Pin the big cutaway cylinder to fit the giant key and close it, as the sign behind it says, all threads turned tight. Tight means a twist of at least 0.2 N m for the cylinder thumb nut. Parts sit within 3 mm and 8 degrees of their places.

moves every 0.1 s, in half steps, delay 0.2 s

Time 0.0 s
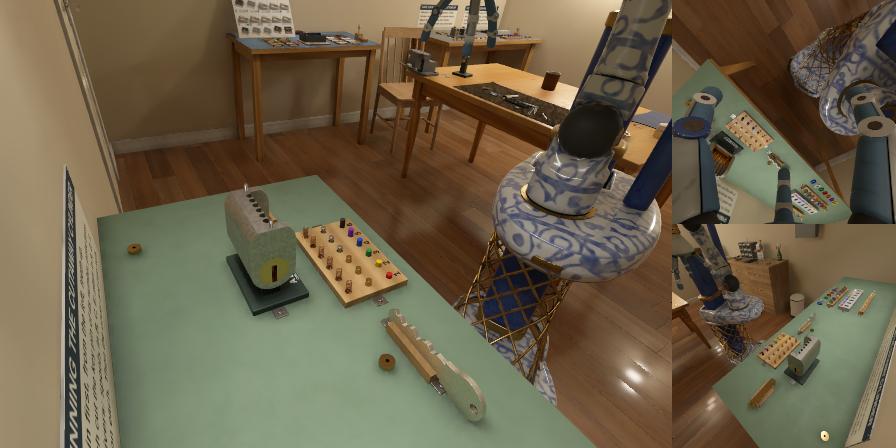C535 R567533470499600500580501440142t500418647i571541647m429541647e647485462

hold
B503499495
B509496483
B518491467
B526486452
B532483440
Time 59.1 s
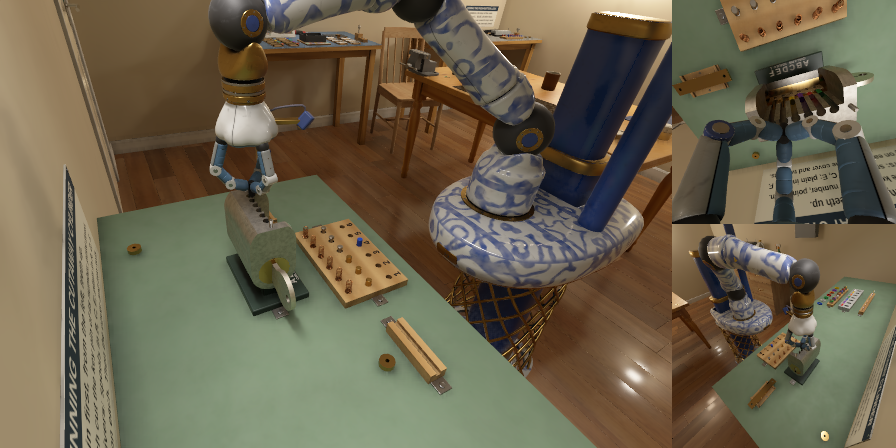C535 R470583390500600499472500404006t500489632i509505632m490506632e534511438

R502502500
R502504500502498502500
R502506500
R500506500
R500508500
R500510500
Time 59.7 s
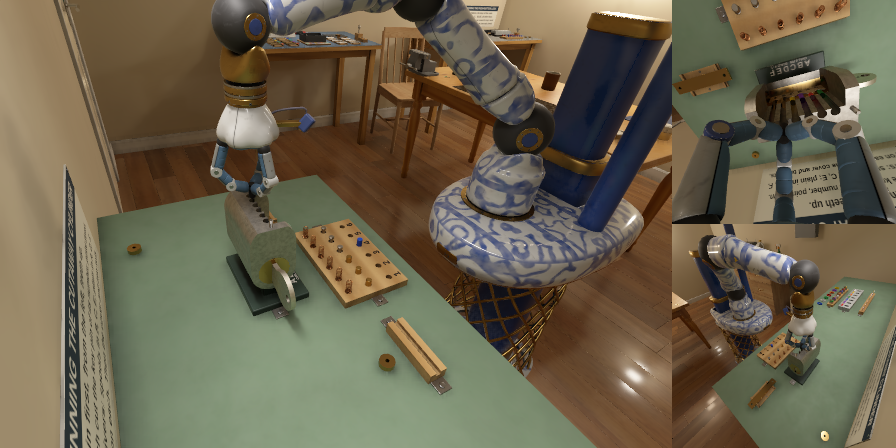C535 R470584390499600500473500404006t500489632i509505632m490506632e535510438

R502510500
R500510500
R500510500
R500510500t500505497i493496495m507495495
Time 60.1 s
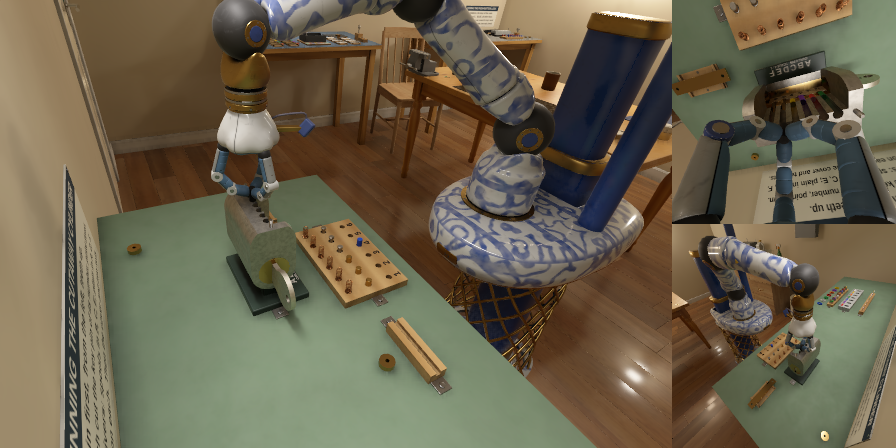C535 R470586390499600500473500404006t500489632i509505632m490506632e534511438

R500506502t500502499i497498498m503498498
R500504502t500499500i501500500m499500500
R500504500t500499500i501501500m499501500
Rt500498500i501501500m499501500
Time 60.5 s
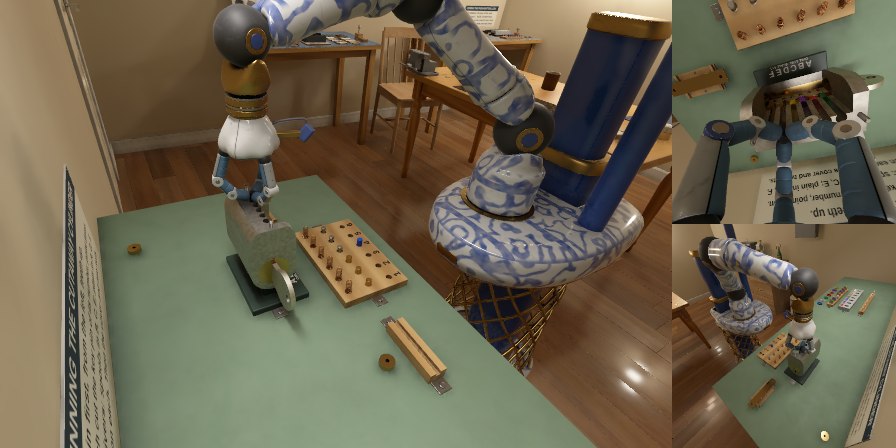C535 R470588390499600500473500404006t500489632i510505632m490506632e534511439

Rt500498499i502501499m498501499
Rt500496499i503502499m497502499
Rt500497500i503502500m497502500
hold
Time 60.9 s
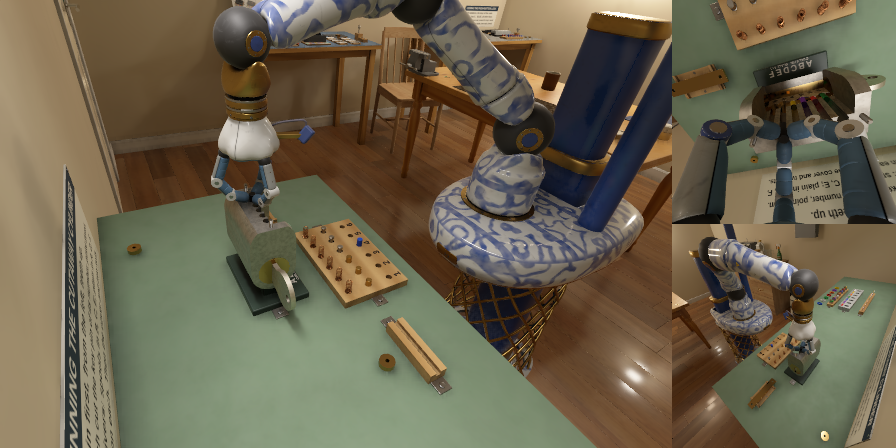C535 R470589390499600500473500404011t500486632i511506632m488507633e534511439

Rt500499501
Ri501501501
R500498500
R502484502
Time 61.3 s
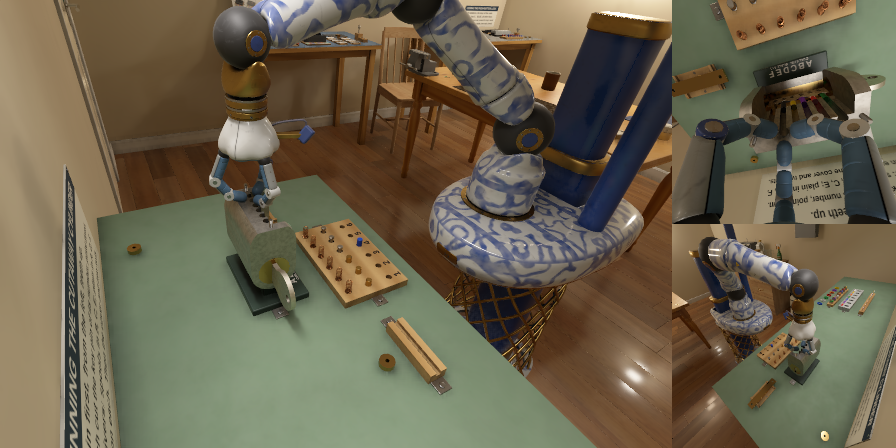C535 R470589390499600500473500404017t500483632i514508632m485509632e534511439

R507472504
R526476513e520480520
R546490525
R570508538
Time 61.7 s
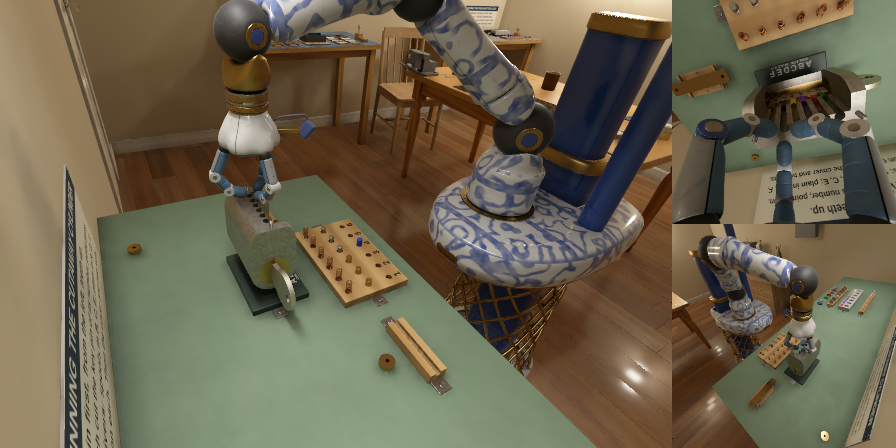C535 R470586390499600500473500404018t500483633i515509633m485509632e535510439

R589524546500502498500
R595542545500506498500
R592556539500506498500
R588564531500506498500
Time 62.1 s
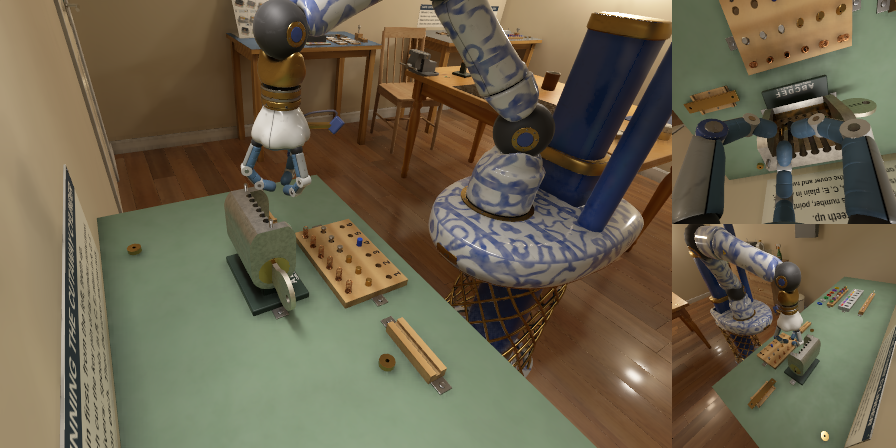C535 R484587397499600500472500404018t500483633i515509633m485509632e545501446

R587570533500508498500e536480513
R586568531498508498500
R584568531498508498500
R574564527500506498500
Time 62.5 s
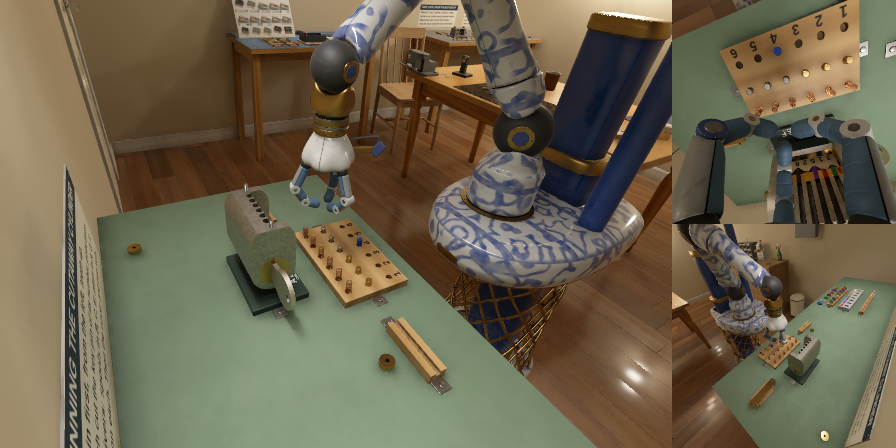C535 R503600405499600500467500405018t500483633i515509633m485509632e556494449

R557560519500504498500
R535558511500502500500
R515558505500502500500
R504548503
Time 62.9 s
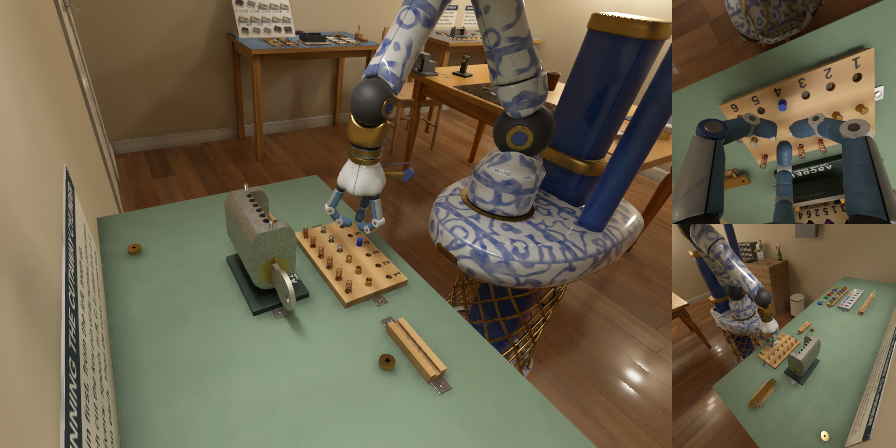C535 R519616410500600500463500407018t500483633i515509633m485509632e558493448

R500534502
R500518500
hold
hold
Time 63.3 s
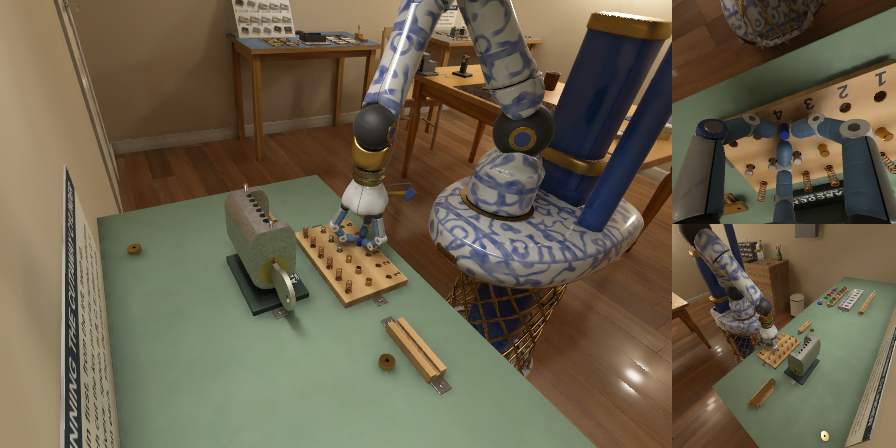C535 R520625411500600500462500407018t500483633i515509633m485509632e553496447

hold
R500498500
Rt500503500i498498500m502498500
R500498500t500505500i496497500m504497500
Rt500505500i495497500
Rt500505500i495498500m504498500
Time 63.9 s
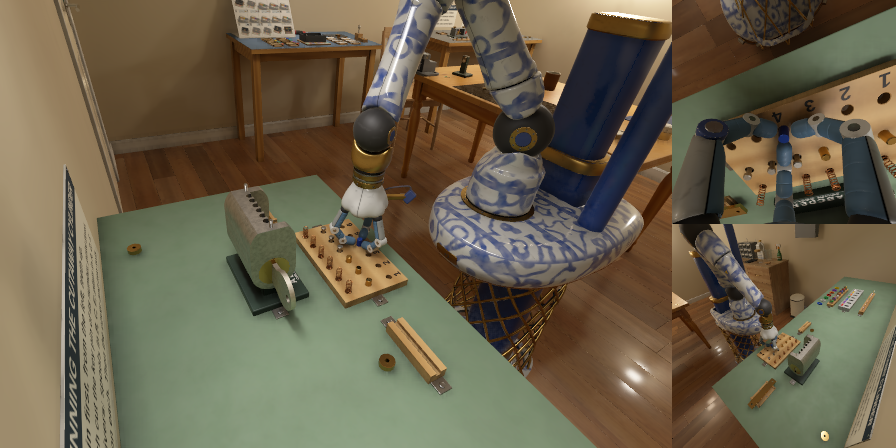C535 R520625411500600500463500407017t500484633i515508633m486509632e552496447

Rt500505500i495498500m504498500
Rt500501499i497498498m503499498
Rt500503496i494496494m506496494
Rt500506494i490494490m510494491
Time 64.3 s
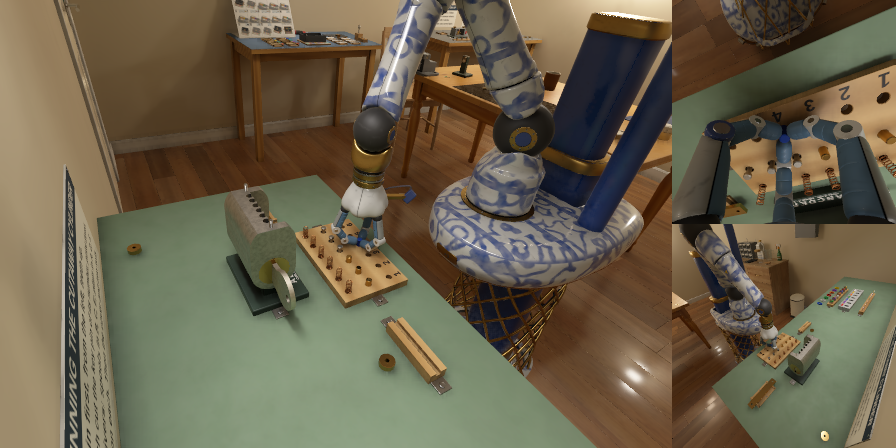C535 R520625411500600500463500407008t500489633i510506634m489506633e552496447

R500496500
R500482500i491495493m510495494
R498466500
R492448498
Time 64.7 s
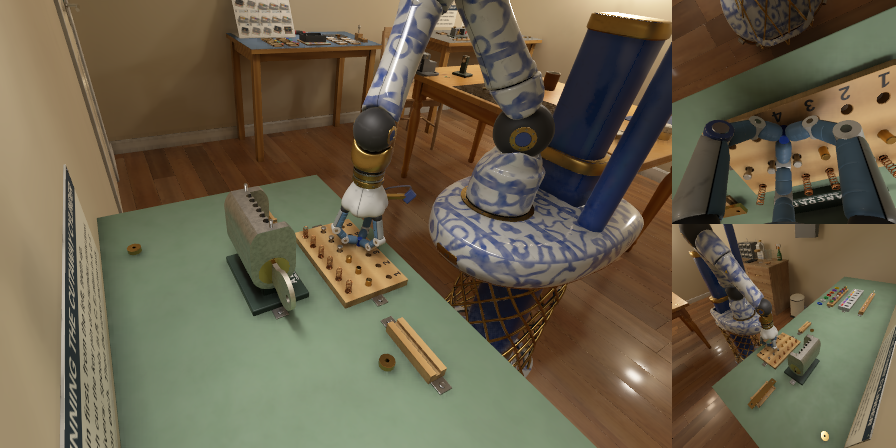C535 R520625411500600500463500407006t500489632i509505632m490505631e552496447

R481438494
R458432488500498500500e516492513
R434432483e495504513
R420432482500496498500
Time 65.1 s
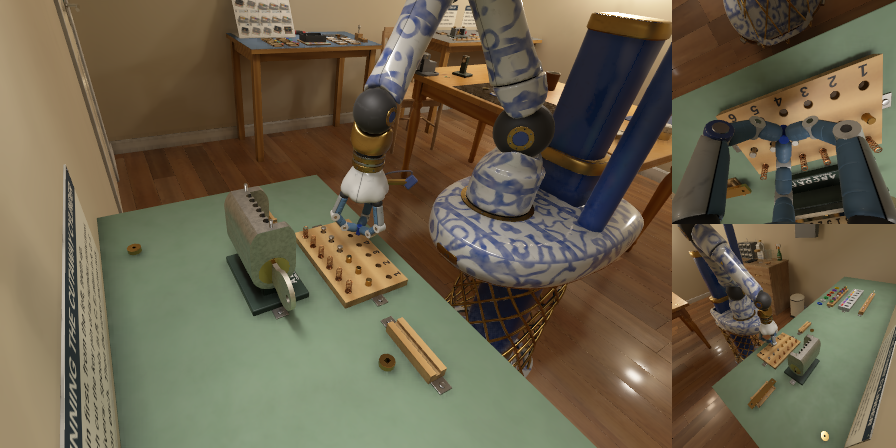C535 R518615410500600500462500407006t500489632i509505632m490505632e559492448

R418432480
R419430478500496500500
R417430478
R415432477500496502500
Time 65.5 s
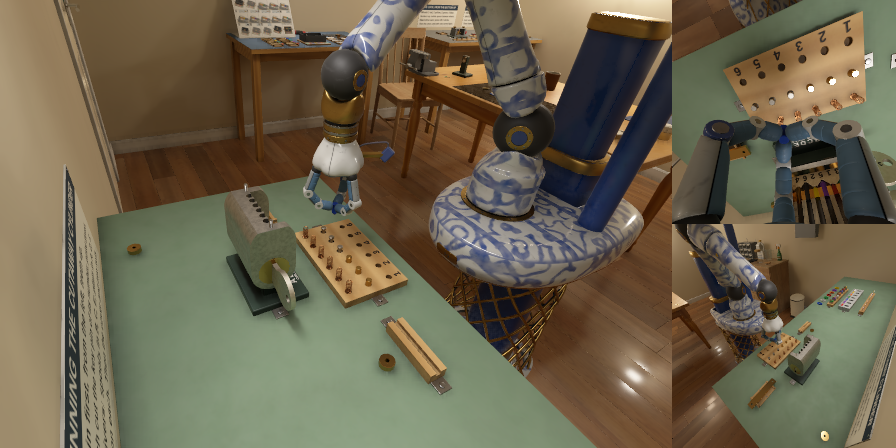C535 R504600407501600500465500406006t500489632i509505632m490505632e557494450

R415436477
R412452470
R410470462e430554470
R420490462
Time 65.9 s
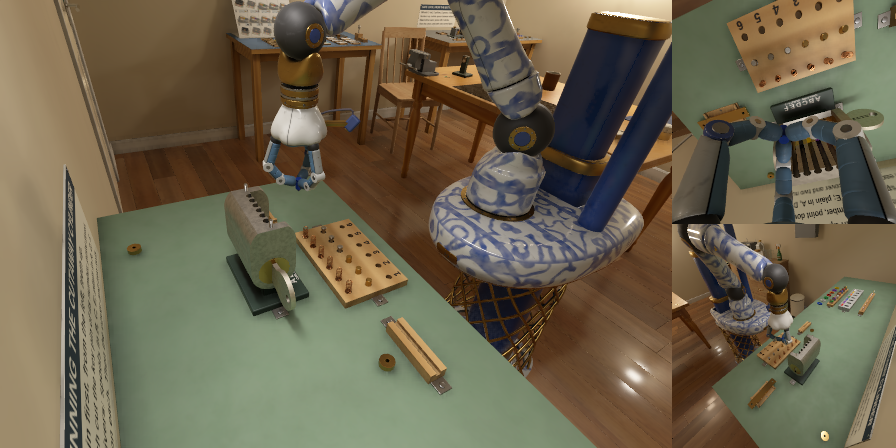C535 R486586402500600500467500406006t500489632i509505632m490505632e549499448

R439504468
R463514479
R482520490
R494514497
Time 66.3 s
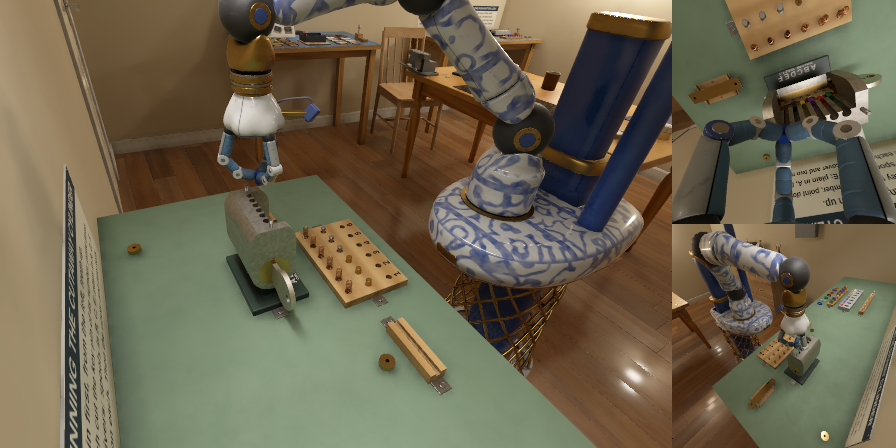C535 R470582395501600500467500406006t500489632i509505632m490505632e536509441

R498504498500498500500
hold
hold
hold
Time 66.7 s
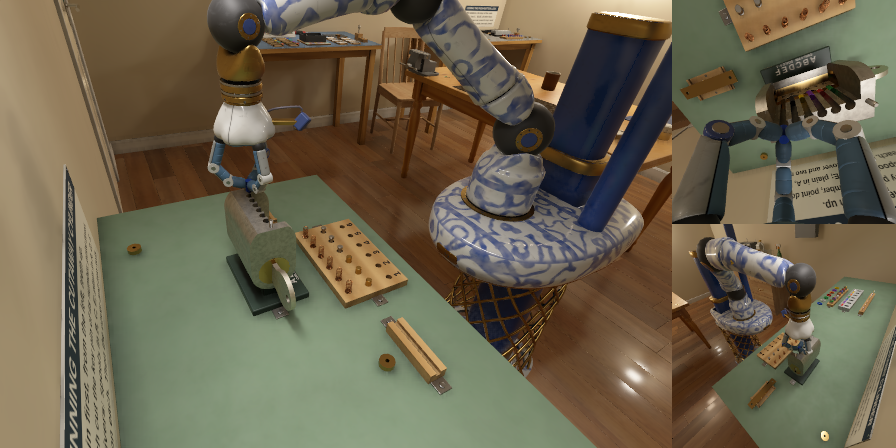C535 R468585393500600500467500405006t500489632i509505632m490505632e534512440

R500504500500502502500
R500508500
R500510502i492494494m510496493
R500510502
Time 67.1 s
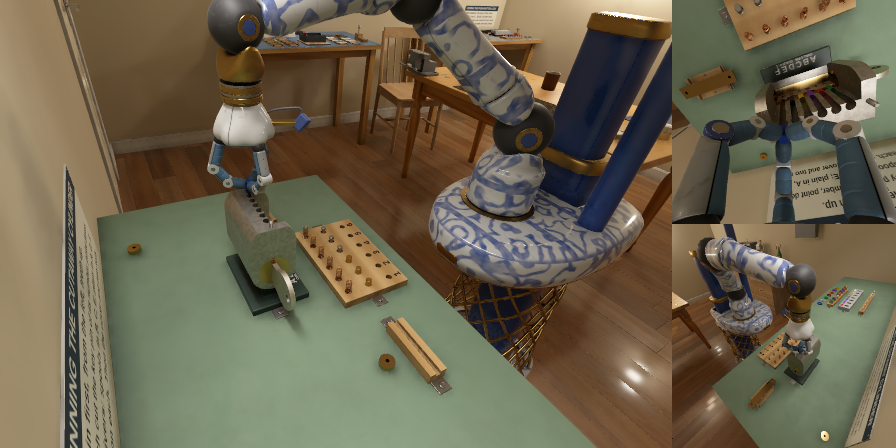C535 R468585393500600500467500406006t500489632i509505632m490505632e534512440

R500510500
R500510500t500505497i493495495m508496495
R500508500t500502499i497498498m503499498
R500504500t500499500i500501500m499500500
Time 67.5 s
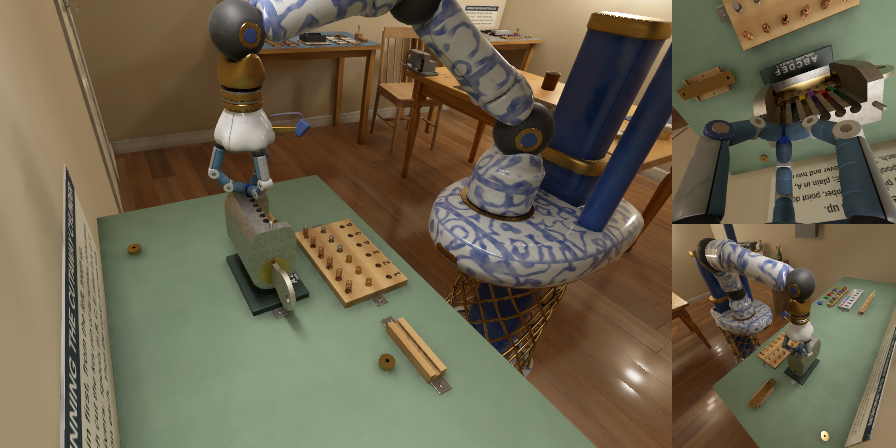C535 R468588394500600500467500406006t500489632i510505632m490506632e534512440

R502502500t500499500i501501500m499501500
R502504500t500498500i501501500m498501500
R500502500t500498499i502501499
Rt500496499i503502499m497502499
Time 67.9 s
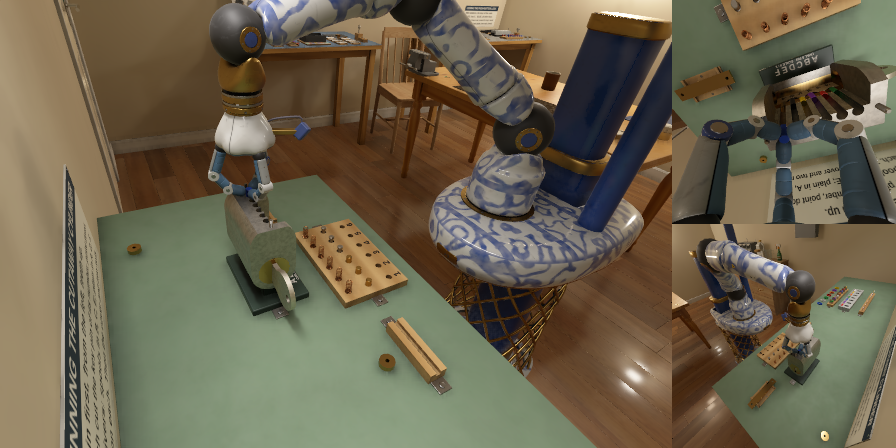C535 R468589394500600500467500406010t500487632i511506633m488506632e533512440

Rt500497500i503502500m498501500
hold
Rt500499501m499501501
hold
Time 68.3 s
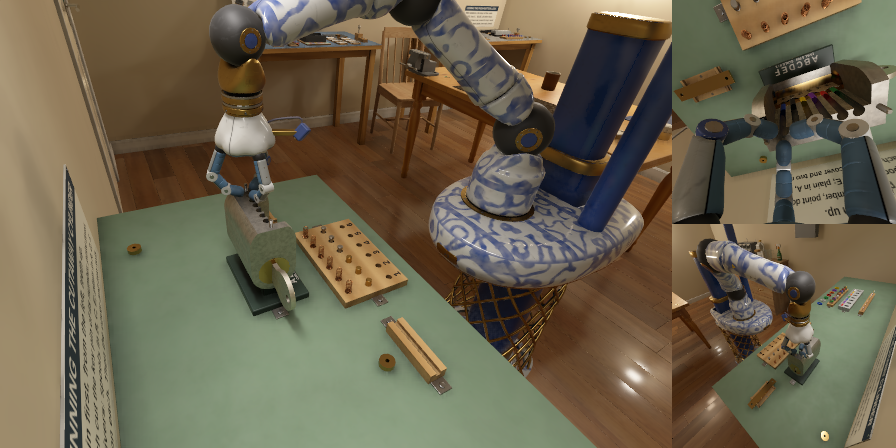C535 R468589393500600500467500406016t500484632i514508632m486508632e533512440

hold
hold
hold
hold
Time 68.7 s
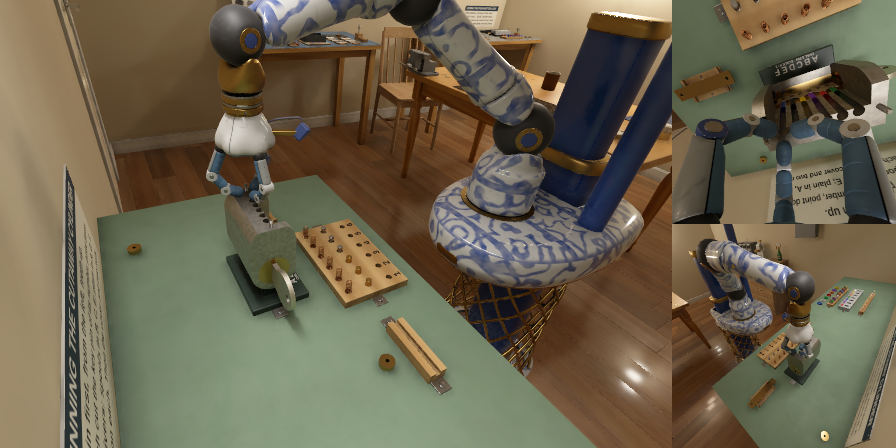C535 R468589393500600500467500406017t500483632i514508632m485508632e533512440

R502486502
R507472504
R522474512
R539488520
